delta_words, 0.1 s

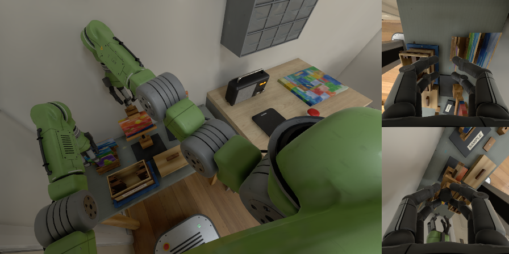R -277 479 492, 4 100 -6, 88 -6 -48, 17, tips 19 -16 147, 18 16 147, -18 16 146, -18 -16 146. L -419 618 289, 3 100 -9, -50 9 86, 26, tips 19 20 146, 18 -21 147, -18 -21 147, -18 21 146. Base. Camera 798, 0 81 59, 100 0 0

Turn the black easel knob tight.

R away 1 cw 2 close 11t500506499i500495500m500496500r500504500 L right 0 open 1t500500500i500500500m500500500r500500500 B500500500
